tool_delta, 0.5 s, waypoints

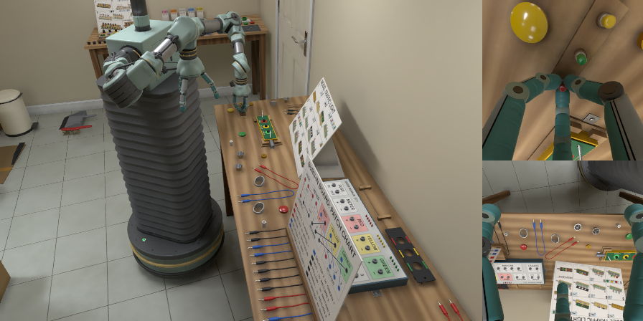R -194 614 1247, 0 100 0, 36 0 93, 142, tips 0 -82 147, 71 41 147, -71 41 147. L -33 986 1839, -1 100 -1, 40 1 92, 5, tips 0 10 146, 9 -5 147, -9 -5 147. Base. Camera 1016, -2 58 81, 100 4 0

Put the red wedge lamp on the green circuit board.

R500500500 L496498477500500500495t500492496i490506494m510506494 B500500500
